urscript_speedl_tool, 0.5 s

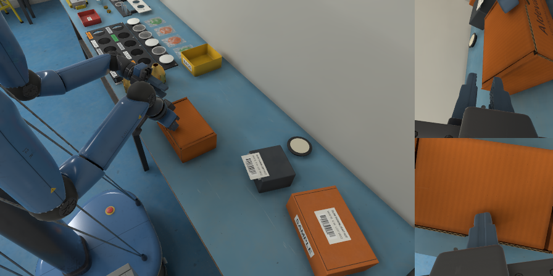R -114 686 617, 27 91 33, 77 0 -64, 0. L -163 662 770, 85 26 -46, -35 93 -11, 21. Base. Camera 1578, 0 77 64, 100 0 0

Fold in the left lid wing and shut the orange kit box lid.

speedl(in_tool([0.008, -0.001, -0.026, 0.00, 0.00, 0.00]), a=5) # right
rq_move(254) # right
speedl(in_tool([0.000, 0.000, 0.000, 0.00, 0.00, 0.00]), a=5) # left
rq_move(199) # left
set_base([0.000, 0.000, 0.000])
